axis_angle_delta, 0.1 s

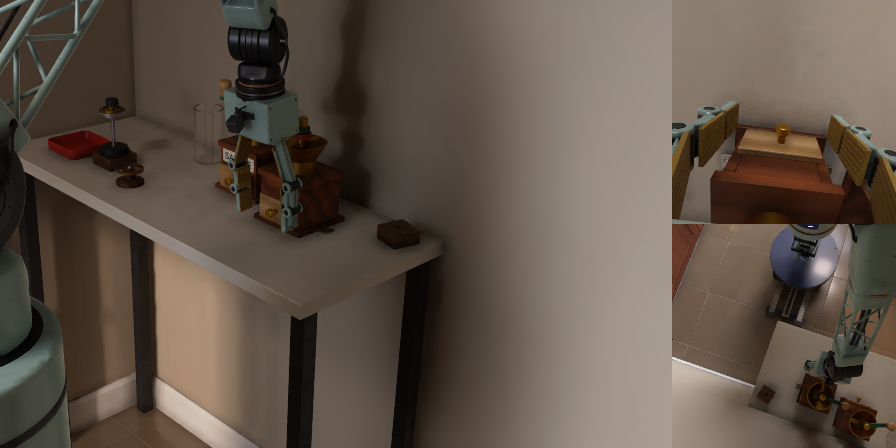R 778 283 45, 8 0 -100, 0 100 0, 114. Camera -375 -959 778, 67 62 -41, 69 -72 5

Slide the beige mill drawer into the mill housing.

position: -3.2 0.0 2.0; rotation: -0.14 0.42 0.89 1.1; gripper: 11.8
